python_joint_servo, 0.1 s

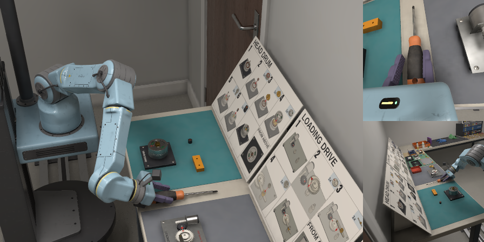R joints 55 60 -44 84 68 108 17, 339 -589 821, 88 -2 -48, -3 -100 -1, 41. Torso joints 383. Base. Camera 118 -1781 2006, 17 78 -60, 97 -23 -2
arm.servo_j([0.957, 1.041, -0.761, 1.472, 1.184, 1.877, 0.293])
arm.gripper.move(0.041)
torso.move(0.383)
base.move(0.000, 0.000, 0.000)

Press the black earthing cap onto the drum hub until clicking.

arm.servo_j([0.950, 1.043, -0.773, 1.466, 1.184, 1.864, 0.305])
